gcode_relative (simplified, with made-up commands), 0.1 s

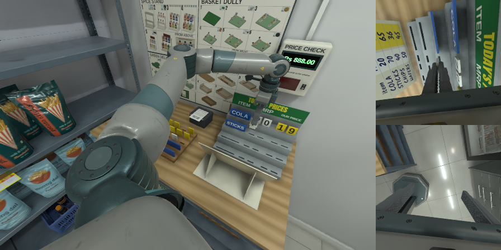R 457 -392 351, 0 0 -100, 0 -100 0, 128. L 658 352 198, 0 0 -100, 92 40 0, 5. Base. Head 57 41. Camera 101 71 639, 41 64 -65, 84 -54 0

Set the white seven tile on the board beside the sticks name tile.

T2 G91 G1 X0.1 Y-0.3 Z-7.0 A0.1 B0.2 C0.1 S0.0
